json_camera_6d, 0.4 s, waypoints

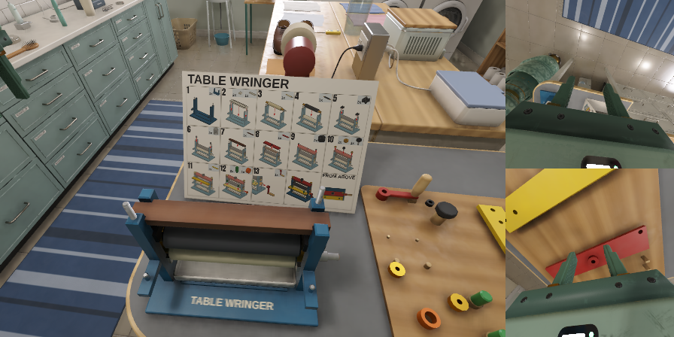R 663 139 434, 0 71 70, 35 -66 66, 50. L -414 -113 410, -1 71 71, 7 -71 70, 54. Base. Head 7 45. Camera 499, 0 -70 -71
{"right": {"position": [0.663, 0.139, 0.434], "rotation": [-0.937, -0.244, 0.248, 0.348, -0.661, 0.665], "gripper": 0.050}, "left": {"position": [-0.414, -0.113, 0.410], "rotation": [-0.998, -0.053, 0.041, 0.067, -0.707, 0.704], "gripper": 0.054}, "base": [0.000, 0.000, 0.000], "head": [0.117, 0.791]}

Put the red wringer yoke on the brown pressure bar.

{"right": {"position": [0.709, 0.164, 0.431], "rotation": [-0.990, -0.090, 0.104, 0.137, -0.698, 0.703], "gripper": 0.050}, "left": {"position": [-0.414, -0.113, 0.410], "rotation": [-0.998, -0.054, 0.041, 0.067, -0.707, 0.704], "gripper": 0.054}, "base": [0.000, 0.000, 0.000], "head": [0.118, 0.791]}
